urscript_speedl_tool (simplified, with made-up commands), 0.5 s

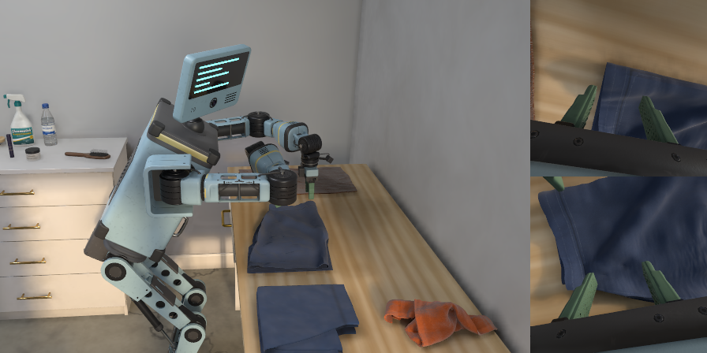R 55 855 1825, 37 93 2, 10 -2 -99, 63. L 192 869 1930, 4 100 1, 10 0 -99, 59. Base. Camera 1772, 1 38 92, 100 -1 0

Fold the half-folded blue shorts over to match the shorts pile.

right: speedl(in_tool([-0.006, -0.125, 0.047, 0.00, 0.07, 0.02]), a=5)
right: rq_move(116)
left: speedl(in_tool([-0.004, 0.035, 0.025, 0.00, 0.00, 0.00]), a=5)
left: rq_move(117)
set_base([0.000, 0.000, 0.000])
